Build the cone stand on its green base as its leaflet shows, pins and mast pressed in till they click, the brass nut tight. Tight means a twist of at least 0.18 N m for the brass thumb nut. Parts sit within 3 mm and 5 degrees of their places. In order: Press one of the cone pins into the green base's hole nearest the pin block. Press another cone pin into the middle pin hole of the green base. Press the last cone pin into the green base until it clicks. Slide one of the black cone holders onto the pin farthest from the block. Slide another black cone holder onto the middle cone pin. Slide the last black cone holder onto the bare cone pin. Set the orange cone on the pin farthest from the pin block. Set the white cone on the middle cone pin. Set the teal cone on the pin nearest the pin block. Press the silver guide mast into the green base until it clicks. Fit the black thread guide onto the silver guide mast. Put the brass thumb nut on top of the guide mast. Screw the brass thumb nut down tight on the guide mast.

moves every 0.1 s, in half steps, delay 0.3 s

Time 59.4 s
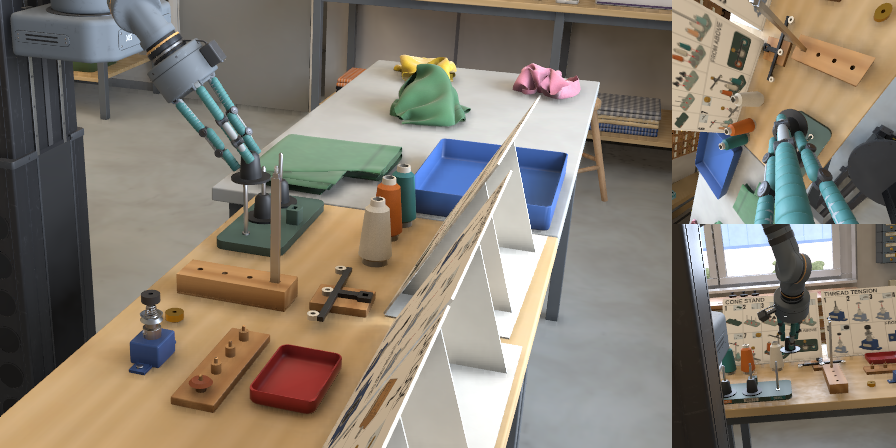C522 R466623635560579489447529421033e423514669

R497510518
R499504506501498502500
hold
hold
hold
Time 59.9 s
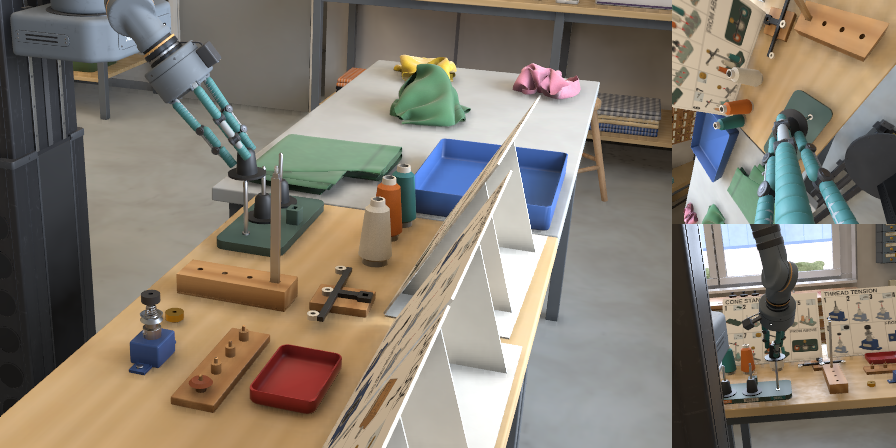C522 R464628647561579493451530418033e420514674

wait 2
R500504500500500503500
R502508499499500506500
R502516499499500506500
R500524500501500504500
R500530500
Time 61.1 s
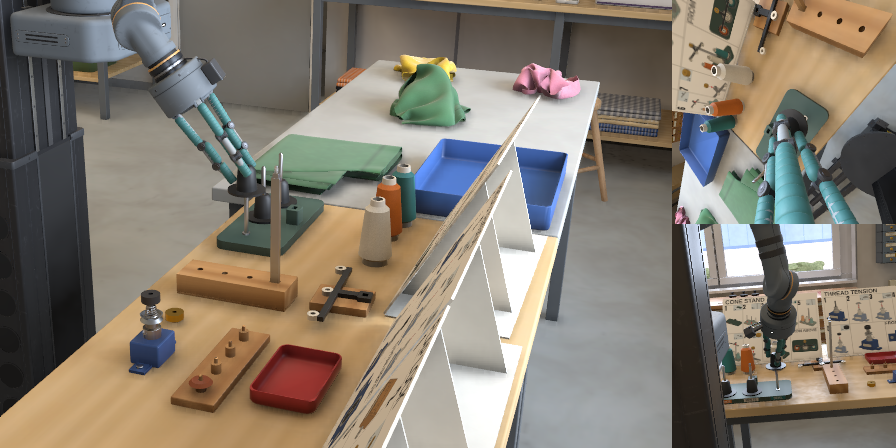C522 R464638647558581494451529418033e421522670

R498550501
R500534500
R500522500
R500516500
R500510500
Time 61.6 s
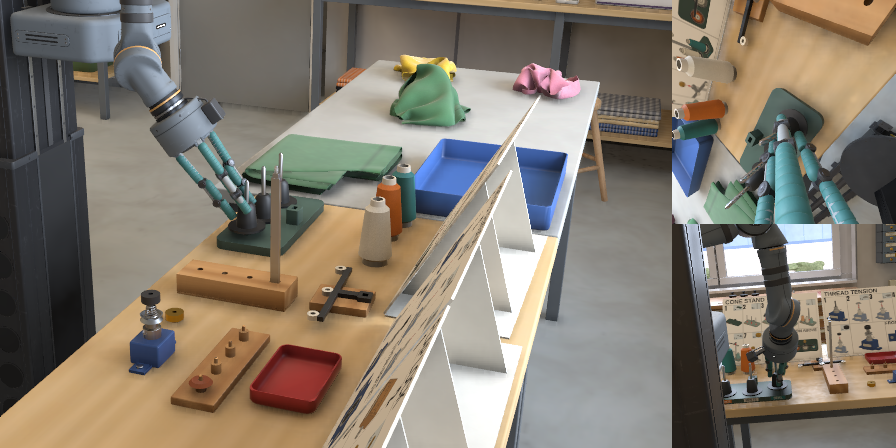C522 R464653647558581494451529418033e421536666

hold
hold
R502500499500500500500
hold
hold
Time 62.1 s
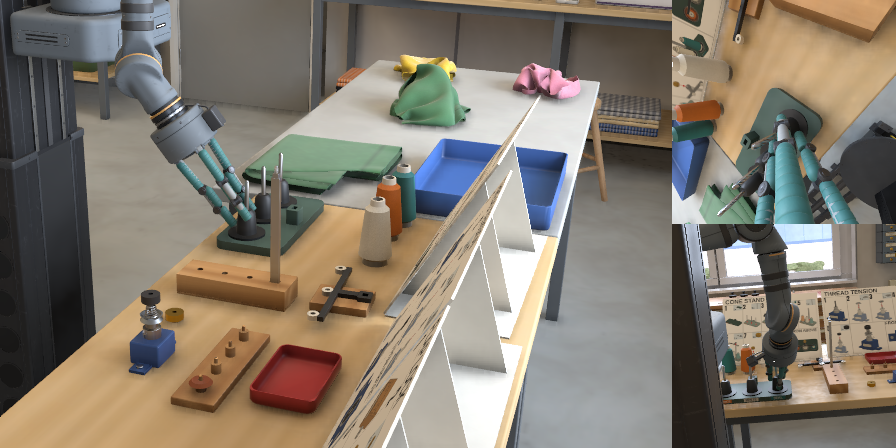C522 R464655647558581493450529418033e421538666

hold
R500500500500500500513
hold
hold
hold
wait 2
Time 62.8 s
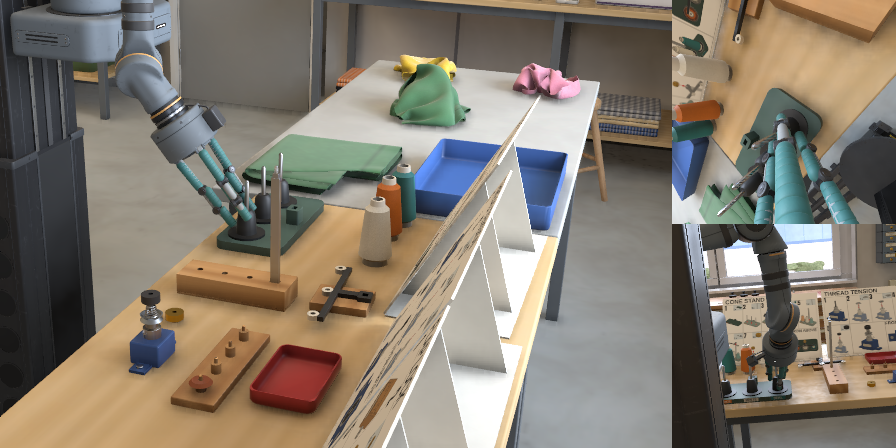C522 R464655647558581493451528418041e421538666

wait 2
R493492501
R486478502
R481458503503502500500
R489446506507504499528
R523452509516508497500
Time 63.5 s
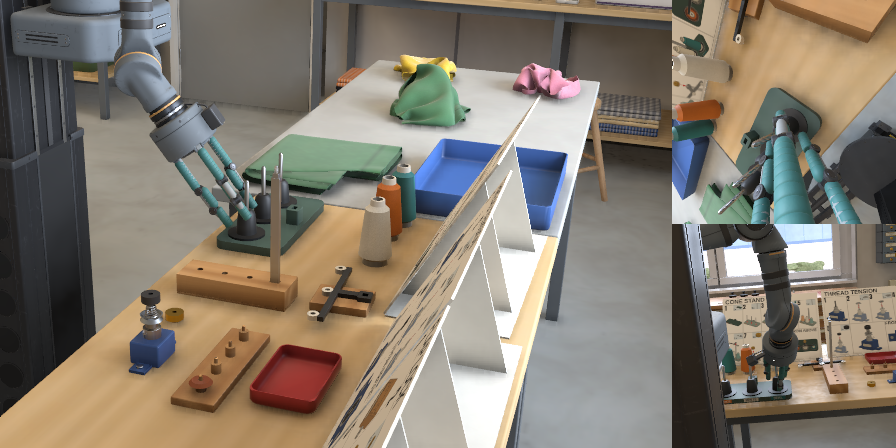C522 R463653647558581493450528418046e420536667

R563464513525514492500
R588476515529518491500
R594480516530520493500
R594478516532520492500
R592478514531520490500
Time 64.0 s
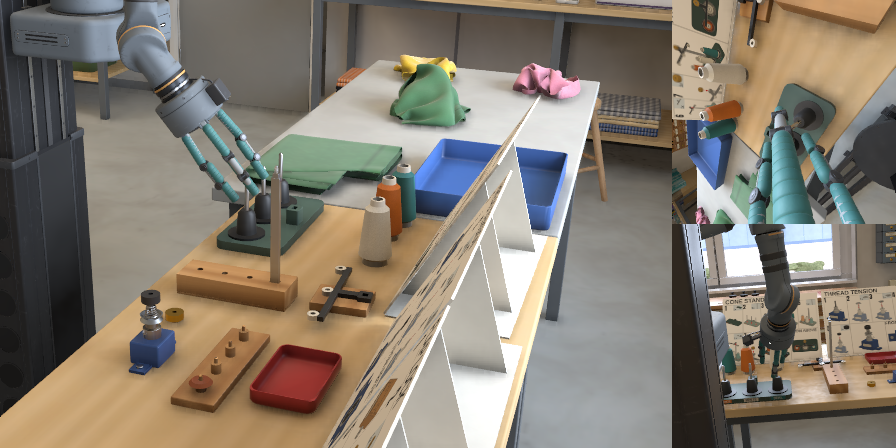C522 R472642650561579500444543429068e426526666

R594480513531520490500
R595480515531520490500
R594480516529520491500
R592478514528520490500
R588478512528520490500
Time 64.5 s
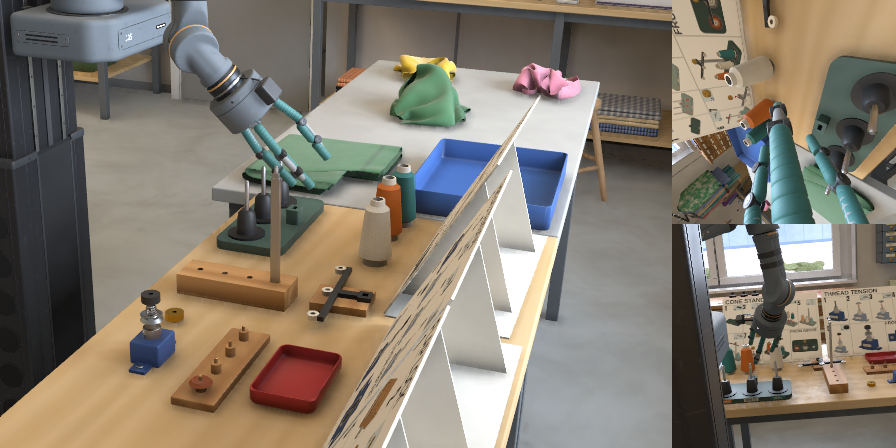C522 R498636654567573511437564457074e443526664

R580482512526516491500
R558488507518512493500
R535492505511508494500
R515494503
R504498499502502499500
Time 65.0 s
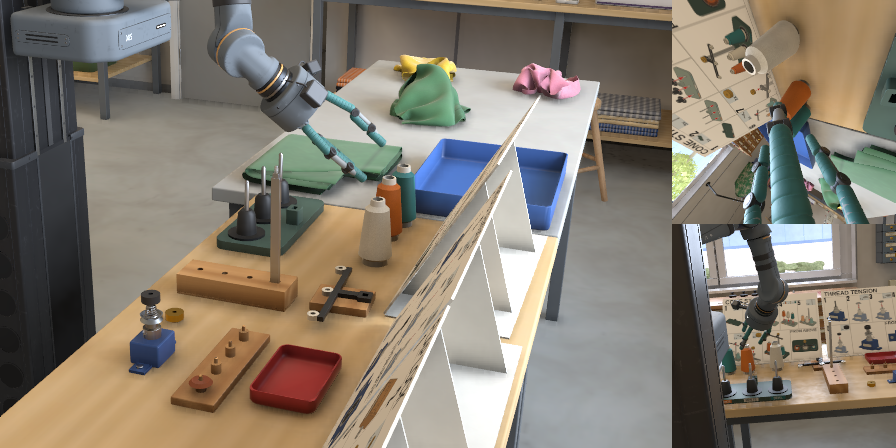C522 R519632657574566517437576483074e454529665

hold
R500500500
hold
hold
hold
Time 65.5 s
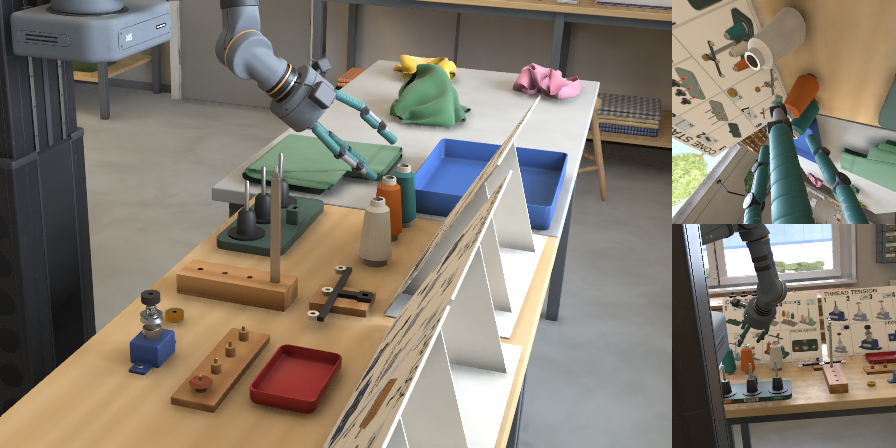C522 R521631657575564517437577486074e455529666

R506512501
R514526501
R528546505499502498500
R538558505
R538554508
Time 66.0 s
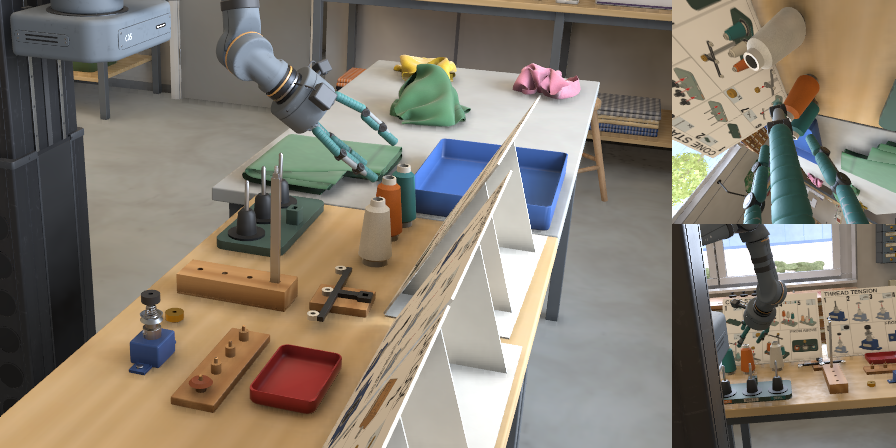C522 R523633657575564517437577486074e456532665

R531542506
R522528505
R514518504
R508510501
hold
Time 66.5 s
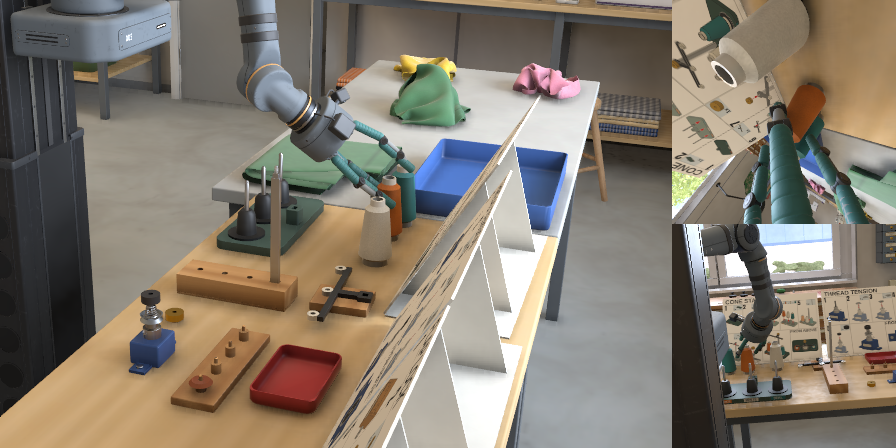C522 R531645659576564516438577487074e462543666

hold
R499498498497500500476
hold
R500500500500500500500
hold
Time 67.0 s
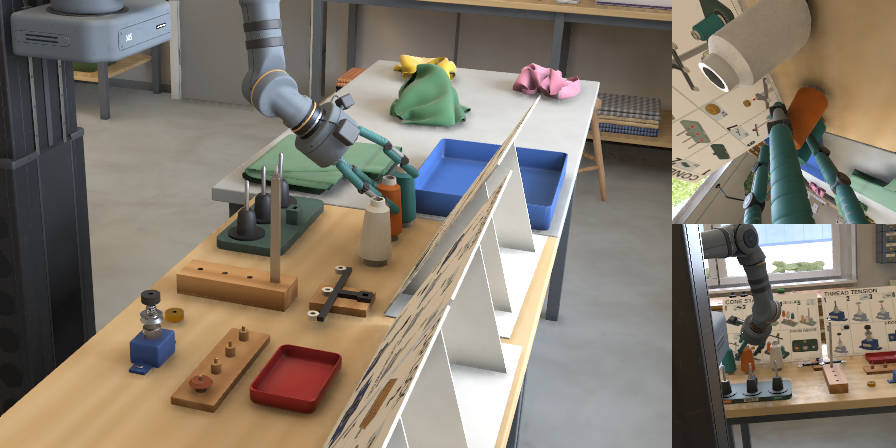C522 R532647659576564515438577486074e464546666

hold
R500500500
hold
hold
R500488500500500500507
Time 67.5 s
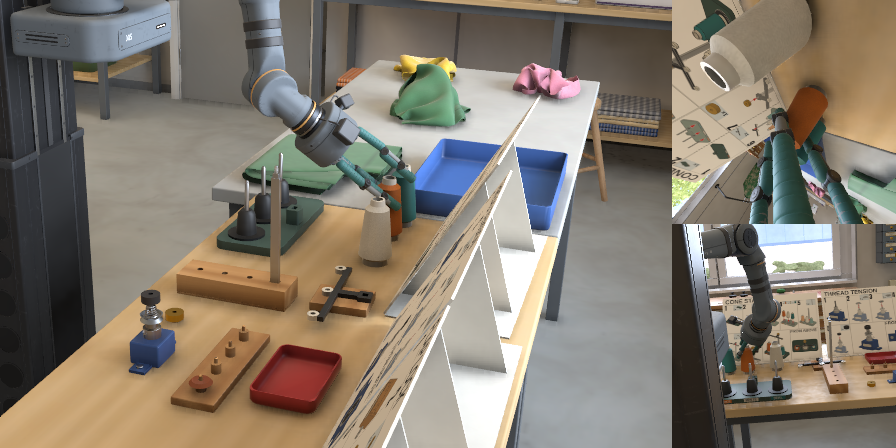C522 R532647659576564515438577486053e464546667

R498474501
R491460502500498500500
R482452507500494500500
R463446512500488500500
R444442518502480499500
R430438522502476499500
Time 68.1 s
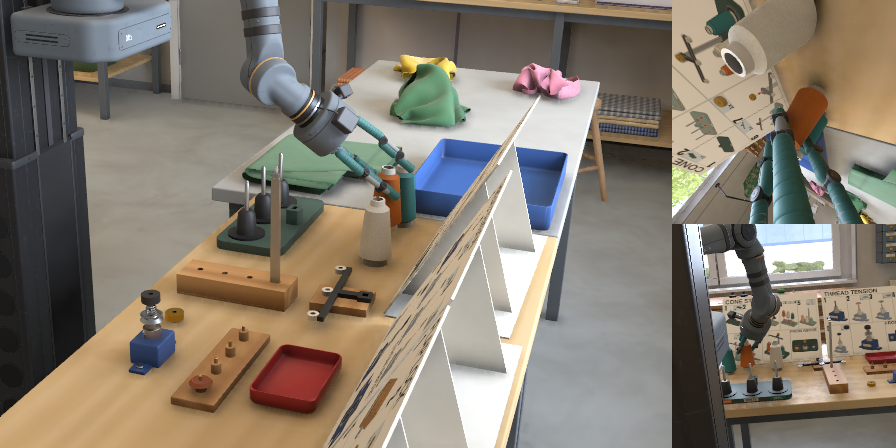C522 R530639660575564516438577485053e462538668

R421436524503474500500
R418436526503472500500
R418440526501472502500e455438483
R417446535500470500500
R416452543502468499500
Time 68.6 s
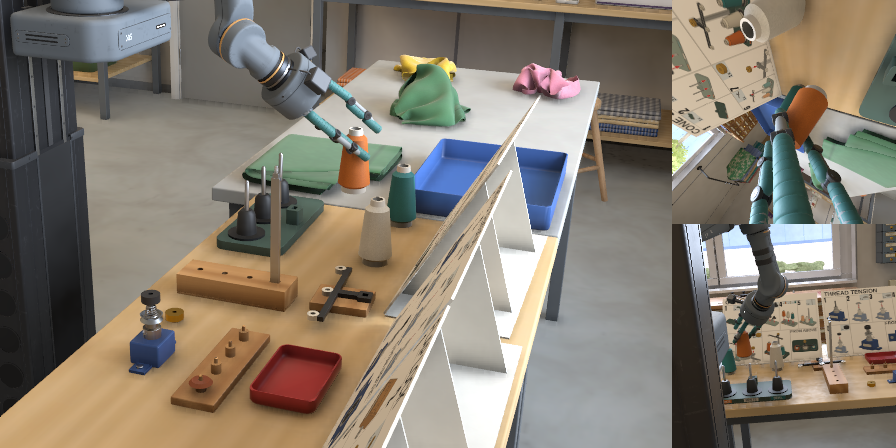C522 R512623665571564530442577473053e450522665

R417466556503468500500
R422482565503468500500
R431498570503470500500
R443510566501474502500
R461514550501480502500
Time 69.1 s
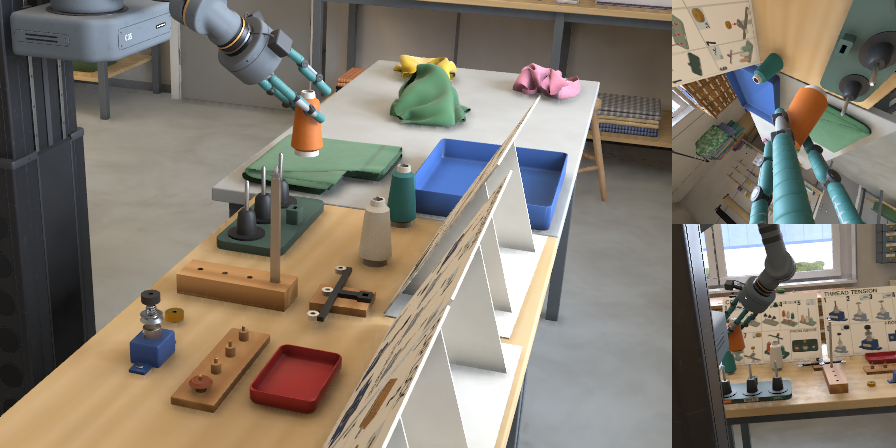C522 R490612678560564547451577458053e440510665

R477510535501486502500
R490506516
hold
hold
hold
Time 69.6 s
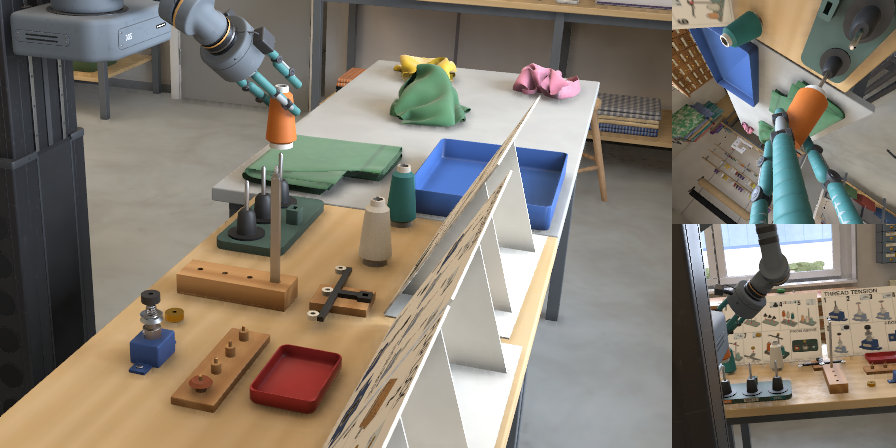C522 R481614690552564556458577452053e439511665

hold
R500508500
R498518501
R498534501
R500550500
R500566500
R499574498
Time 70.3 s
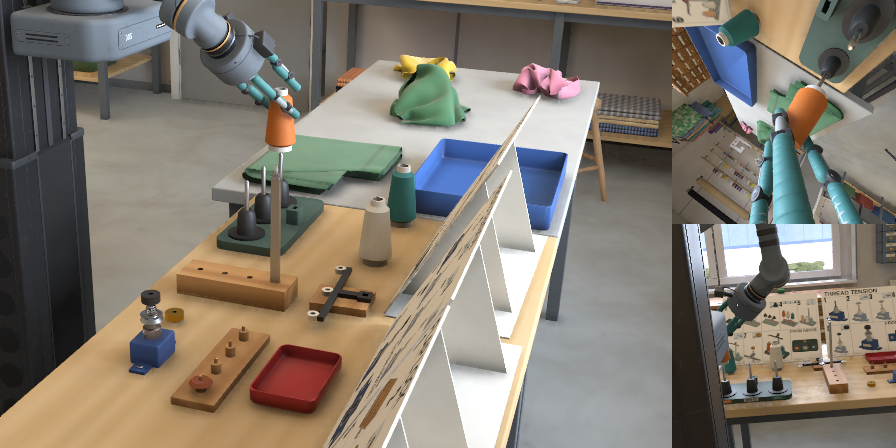C522 R481617690552564557458577452053e439514662

R499570498
R499560498
R498544501
R498528501
R499520498
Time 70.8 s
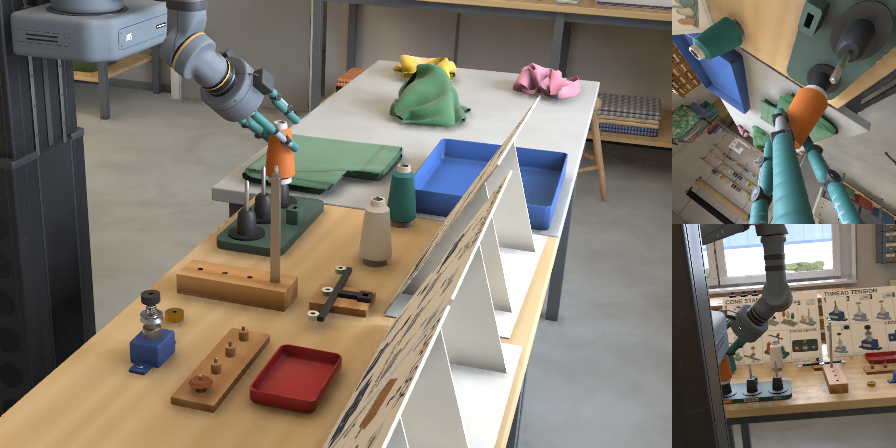C522 R481633690552563557458577452053e441528655

R499516498
R500508500
R500504500
hold
hold
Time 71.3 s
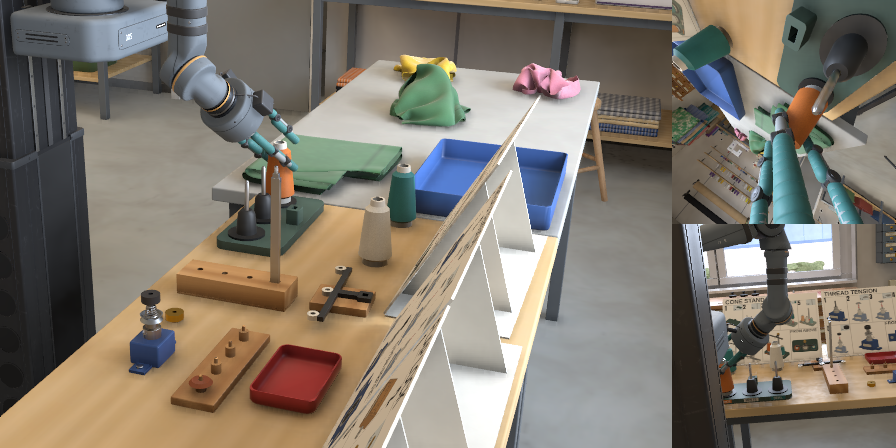C522 R481641690552564557458577452053e441536653

R500500500500500500500
hold
hold
hold
R500500500500500500521
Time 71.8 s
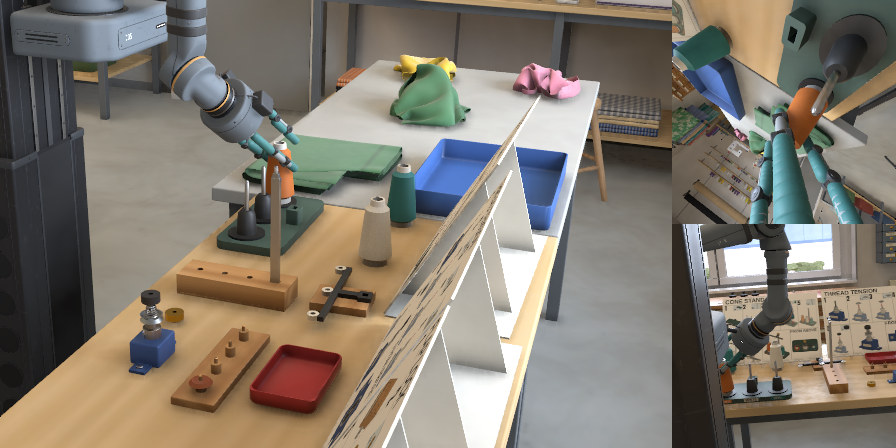C522 R481642690552564556458577452053e441536653

hold
hold
hold
hold
hold
hold
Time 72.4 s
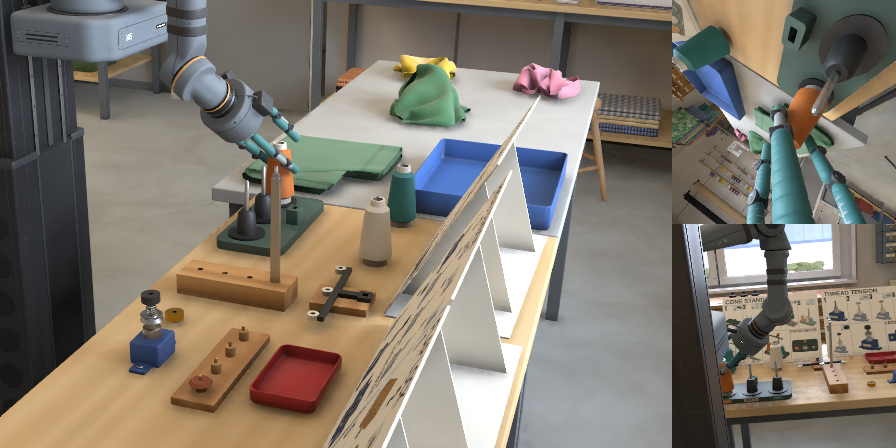C522 R481642690552564556458577452072e441536653

hold
R495492494
R489480486
R481462477
R479452465500504500500
R487458443500512500500
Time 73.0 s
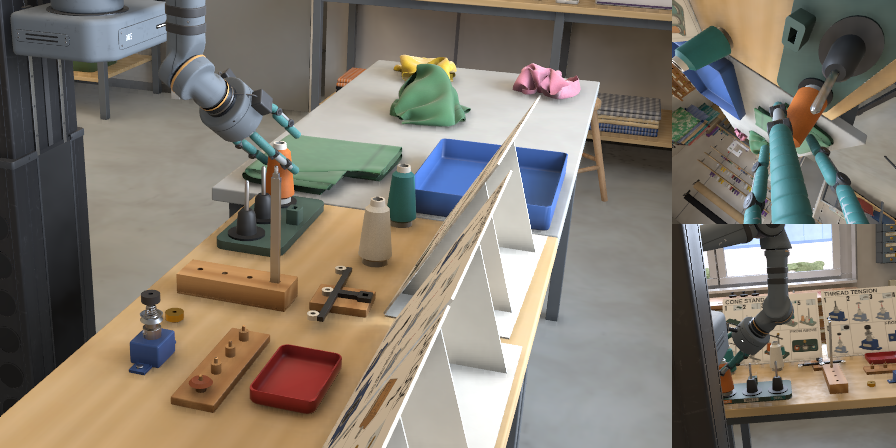C522 R480640688552564556458577452074e440534653

R500470425501520502500
R520486411503528500500
R536496405502536499500
R548502408500538500500
R558502413500540500500
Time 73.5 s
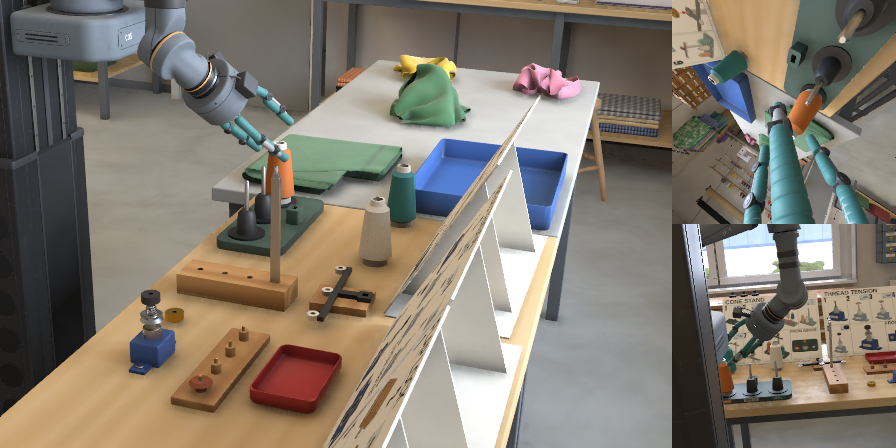C522 R477630675558565550452576457074e434526651

R569500417500540500500
R575502422499540498500
R580502424499540498500
R581502428499540498500
R579502432498538501500
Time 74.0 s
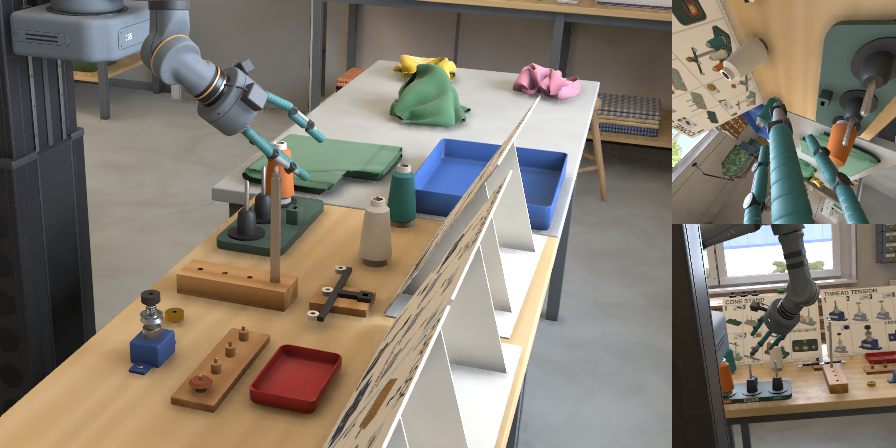C522 R494631649572564526440577479074e437528650

R572502440498534501500
R553500454497526500500
R533500470497518500500
R514500486
hold
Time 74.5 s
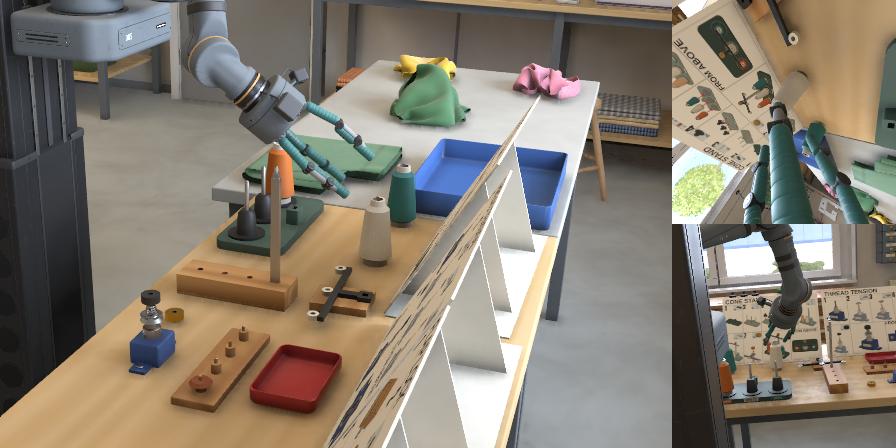C522 R513631632577564504436577498074e447531655

hold
hold
hold
R508512501
R517526502
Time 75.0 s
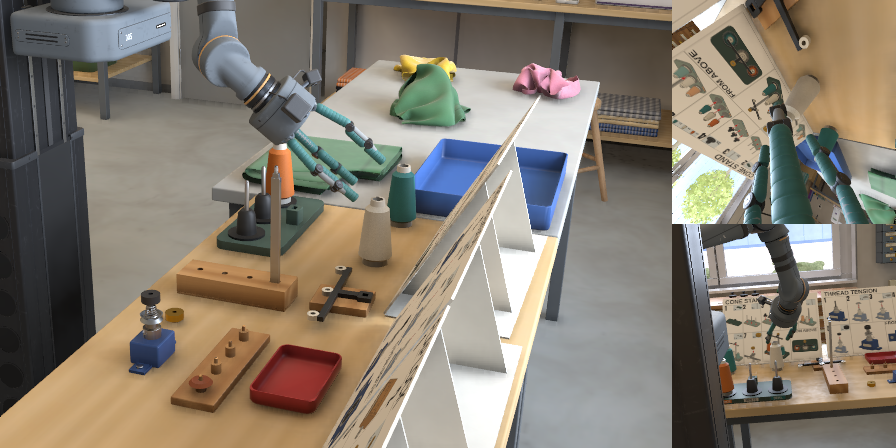C522 R515631630577564500436577499074e449531656

R530546501500502500500
R541558500
R541554502
R534542500
R523528499
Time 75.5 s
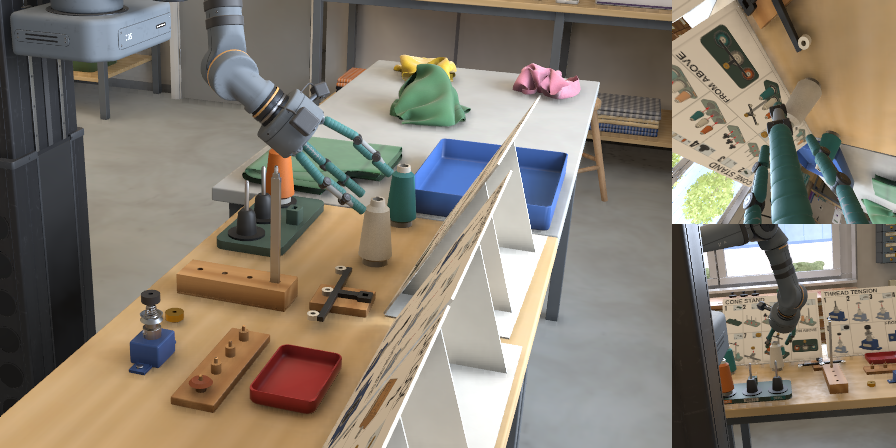C522 R521640630577564500436577500074e453540655

R513520500
R507510499
hold
hold
R499500498499500498476
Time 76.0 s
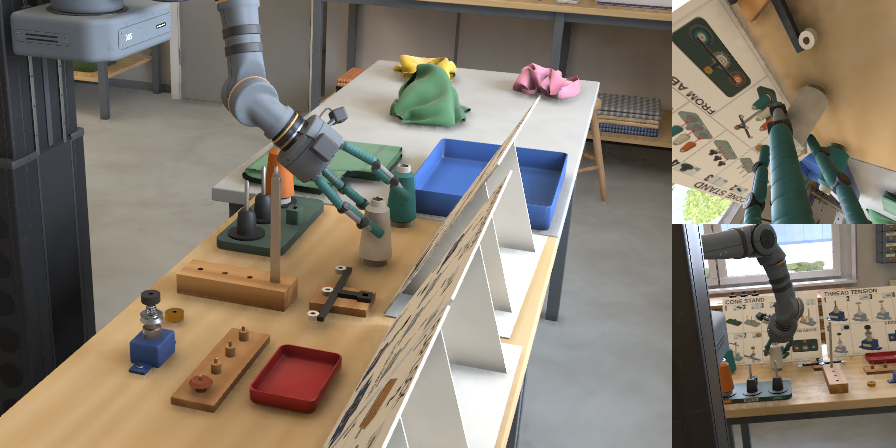C522 R526647630577564500436577500074e457548655

R500500500
R500500500500500500500
hold
hold
hold
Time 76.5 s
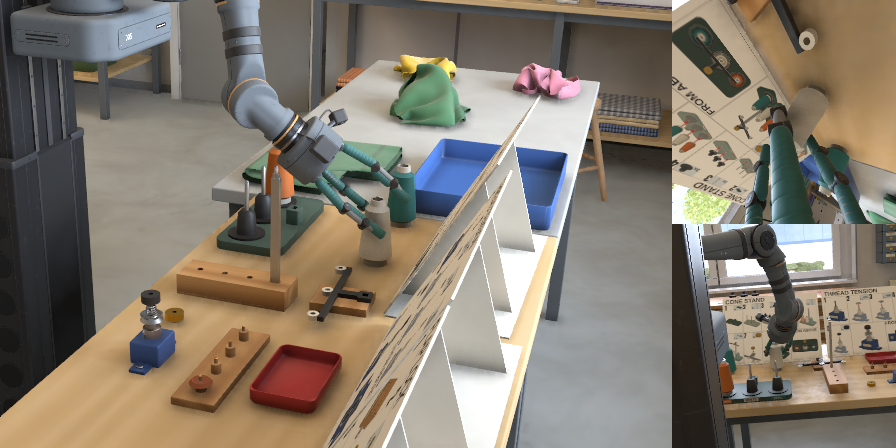C522 R526647630577564499436577500066e457548655

hold
hold
R500486500500500500507
R498472501
R491460505
R481452508500498500500
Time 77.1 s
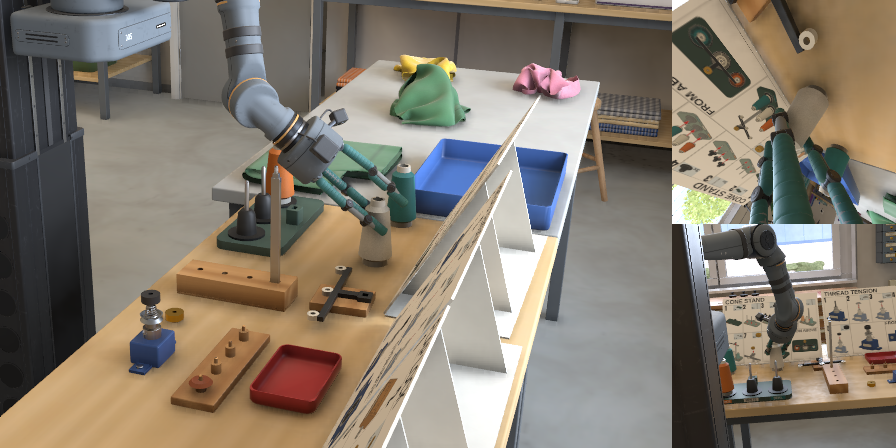C522 R526647630577564499436577500053e457548655

R459444516500496500500
R440438524500492500500
R426436530502490499500
R422438534502490499500
R420438535502490499500
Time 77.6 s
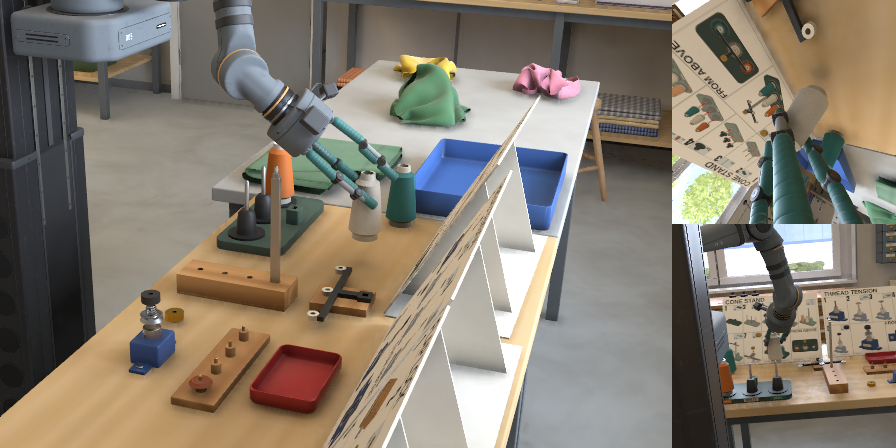C522 R520635633577564500436577498053e454537658

R420438538503488500500
R418444545503488500500
R418454552503488500500
R422468565502488499500
R426482574502488499500
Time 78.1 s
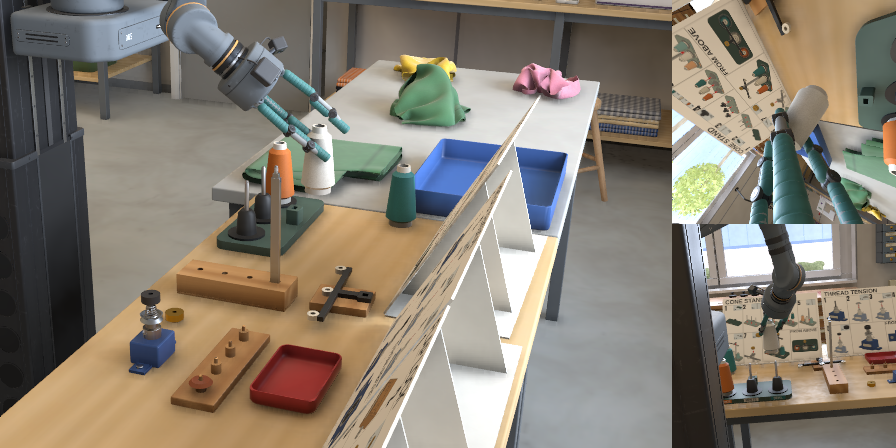C522 R499618643577564506436577493053e439519662

R437500578503488500500
R449510573501490502500
R468514555501492502500e479502497
R481512537
R490506516
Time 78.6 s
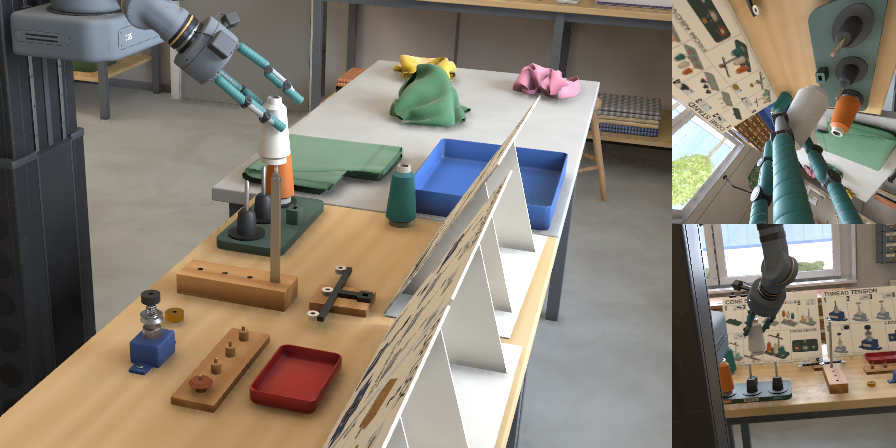C522 R479613663576564513437577487053e423509668

hold
hold
hold
hold
R500508503502500499500
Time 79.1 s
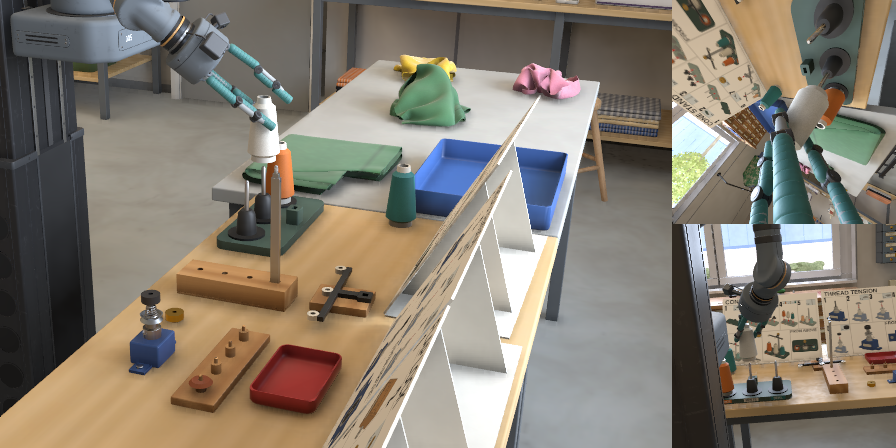C522 R476615667575564515437577486053e421509667

R498518504
R498534504
R498550501
R500566500
R500574500
R498572501
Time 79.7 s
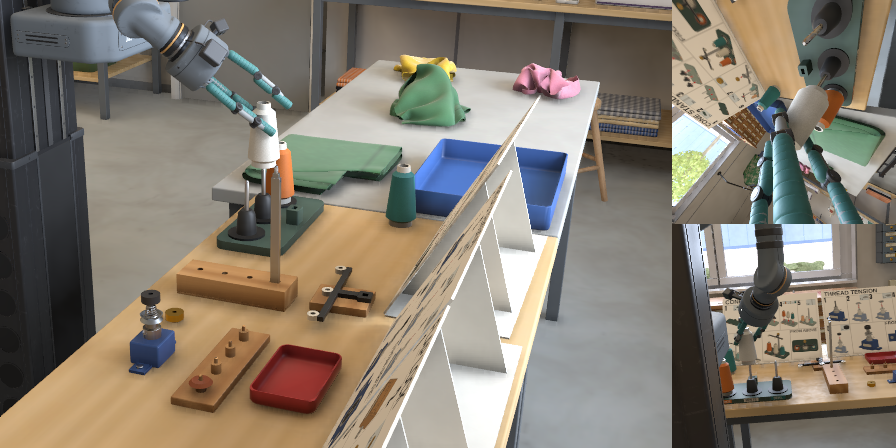C522 R476619668576563516438577487053e421513665

R497562500
R498544501
R500530500
R500520500
R498516501
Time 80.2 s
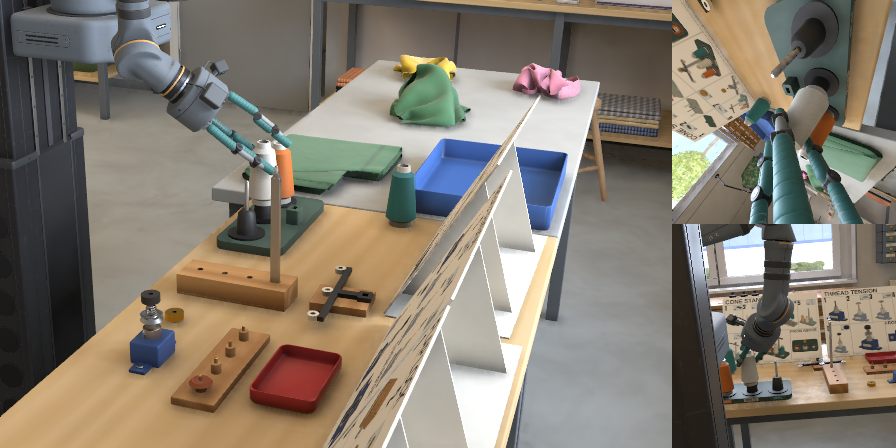C522 R476637668576563516438578487053e420531657

hold
R499504498501500502500
R500504500
hold
R502500499500500500500
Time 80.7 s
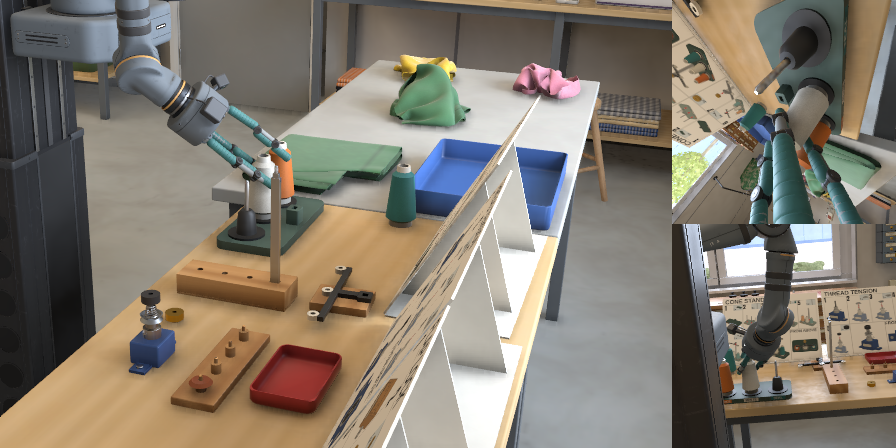C522 R476642668576563515438577487053e420536656

hold
hold
hold
R500500500500500500521
hold
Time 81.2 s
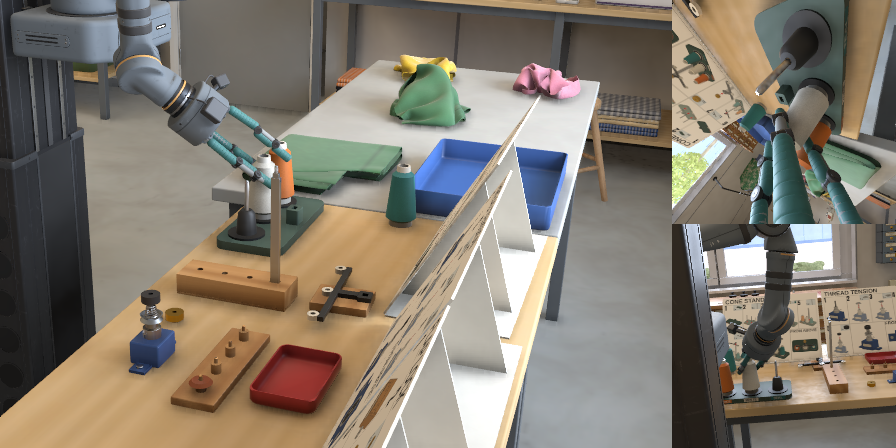C522 R476642668576564516438577487053e420536656

hold
hold
hold
hold
hold
hold
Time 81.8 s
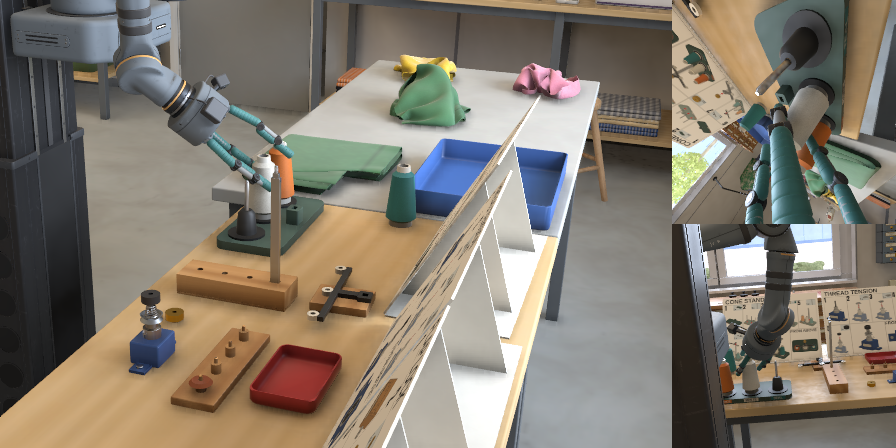C522 R476642668576564516438577487074e420536656

R492492499
R482480497
R472460495
R475448495
R516458500
R565476509
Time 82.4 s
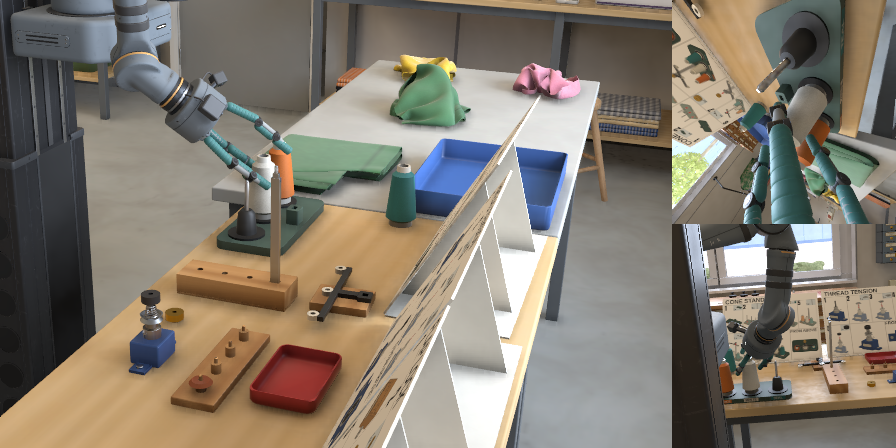C522 R474639667576564515438577487074e417531656

R599490516
R608498517
R609500516
R609500516
R612500516500500500500
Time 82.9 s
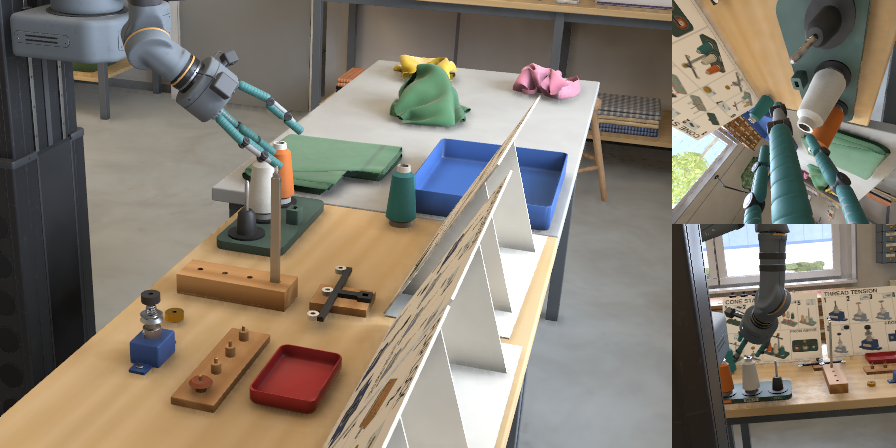C522 R486631669575564516437577487074e432525663

R609500516
R604500515499500498500
R592498514
R570498512
R545500507
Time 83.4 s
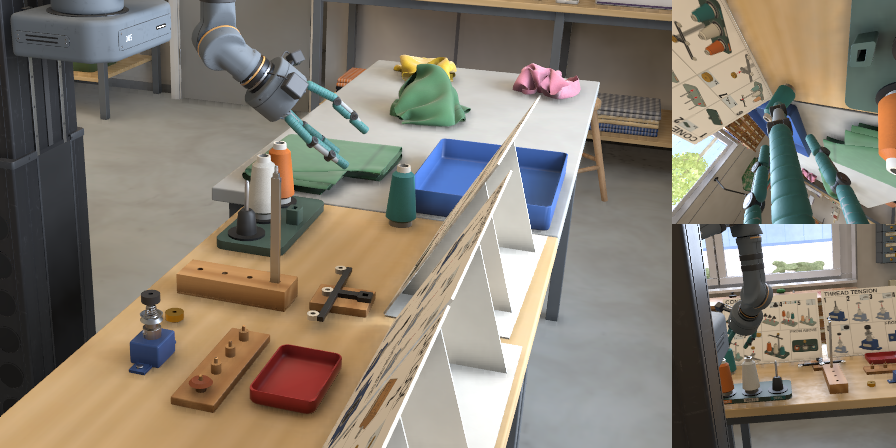C522 R515631673575564517437577487074e455527674

R520500502
R506500501
hold
hold
hold
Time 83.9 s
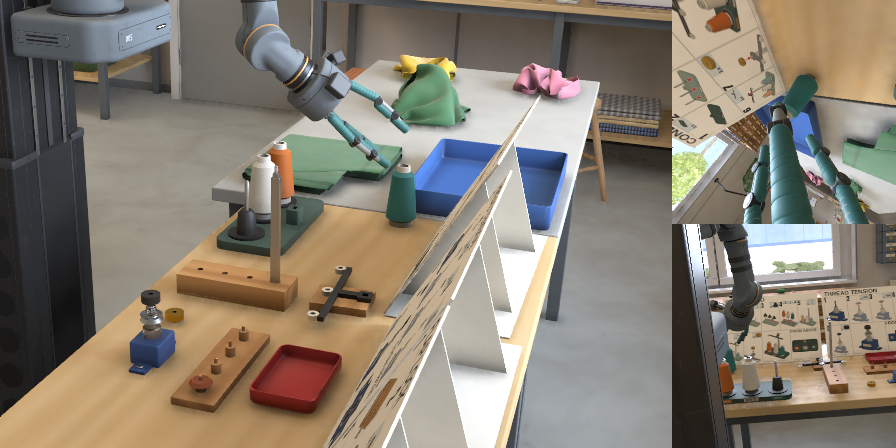C522 R528631675575564517438577486074e461528678

R507510499
R517524502
R532544504
R541558505499500498500
R539554506
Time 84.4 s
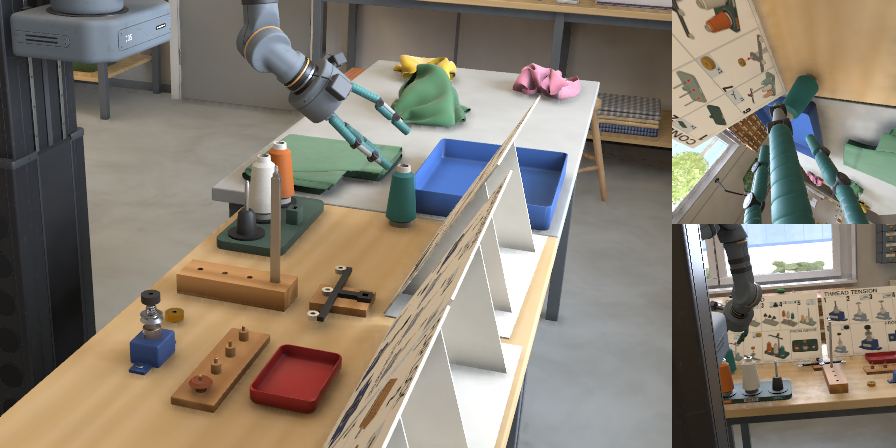C522 R530633675575564516438577486074e463531678

R534542506
R522528505
R514518504
R507510502
hold
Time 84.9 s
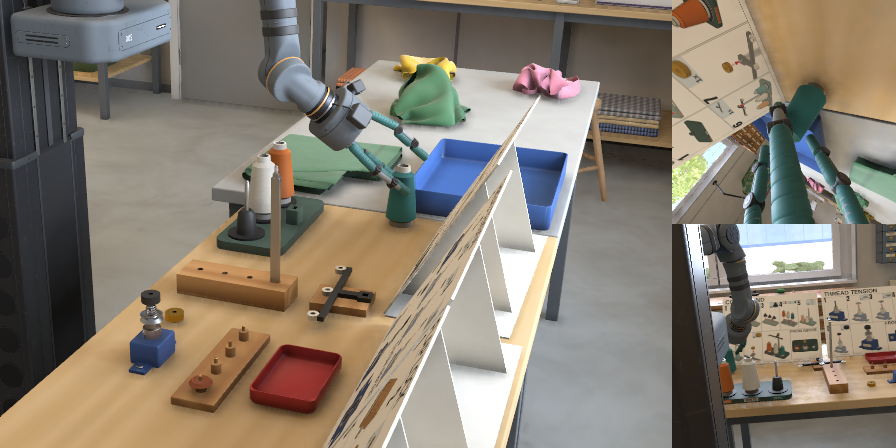C522 R539646676576563517438578486074e470543679

hold
R500498500500502500476
hold
R500500500
hold
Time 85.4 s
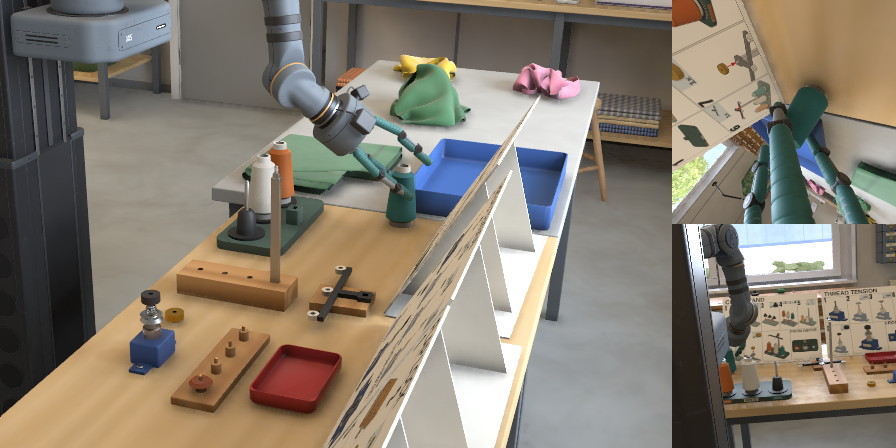C522 R540647676576563516438578486074e471545679

hold
hold
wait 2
R500488500
R499472498
R492458494
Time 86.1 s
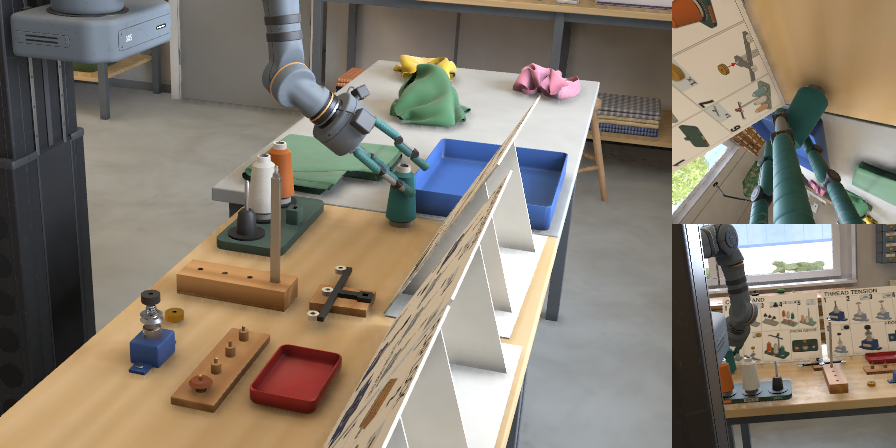C522 R540647676576563516438578487052e471545679

R480452485500502500500
R460448471500506500500
R440446459500508500500
R429444449500510500500
R424444446500510500500
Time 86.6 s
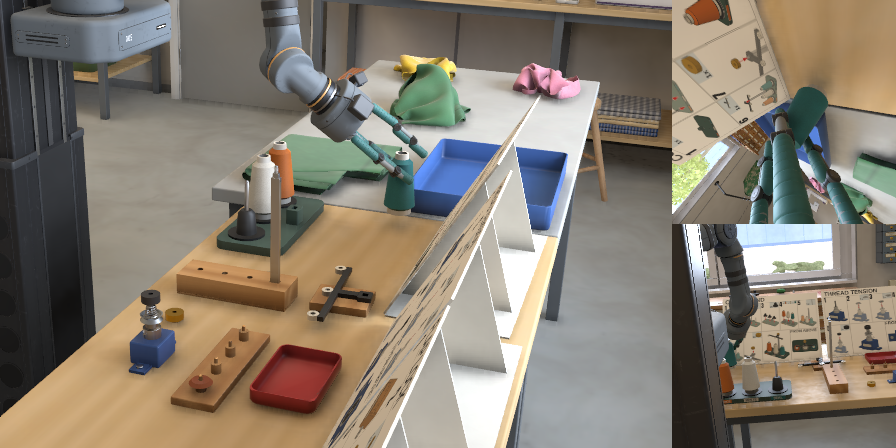C522 R537638674576563514438577487052e466534679

R423444445502510499500
R423446445502510499500
R421446446501510502500
R420450447501510502500
R414458452502510499500
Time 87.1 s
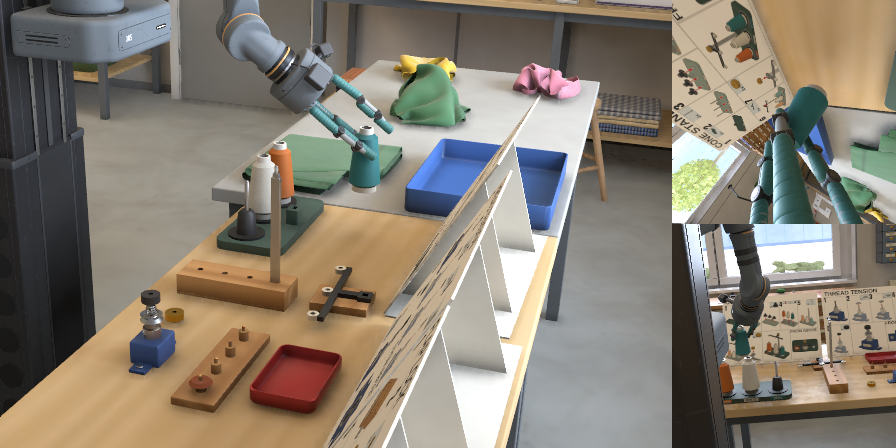C522 R519624662577563507437578492052e453522675

R407468457502512499500
R401482465502512499500
R396494472500512500500
R399508482500510500500e427500472
R411516490500508500500e433506470
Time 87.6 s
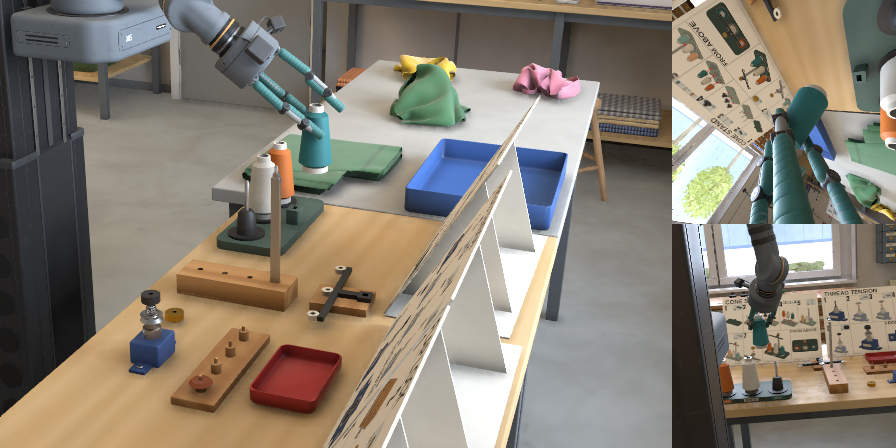C522 R494612649577563498437577500052e431509670

R434516495503506500500e448508478
R460512499
R482508500501502502500
hold
hold
